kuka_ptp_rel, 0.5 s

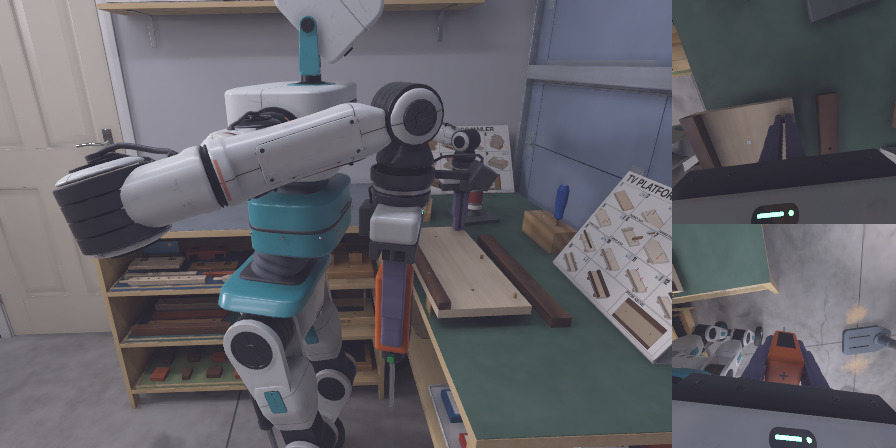R joints 92 95 -75 125 -80 104 32, 296 -421 232, -1 0 -100, -2 -100 0, 42. L joints 65 72 -76 109 79 -83 -37, 405 365 69, 0 0 -100, 96 27 0, 6. Torso joints 388. Base. Camera 338 -871 542, -23 90 -36, 97 24 -2

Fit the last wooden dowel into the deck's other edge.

R: PTP_REL {A1 0.03, A2 0.42, A3 0.00, A4 0.17, A5 0.05, A6 -0.11, A7 -0.25}
R: GRIP(31.7)
L: PTP_REL {A1 0.63, A2 0.43, A3 0.60, A4 0.80, A5 0.51, A6 -0.97, A7 0.22}
L: GRIP(21.2)
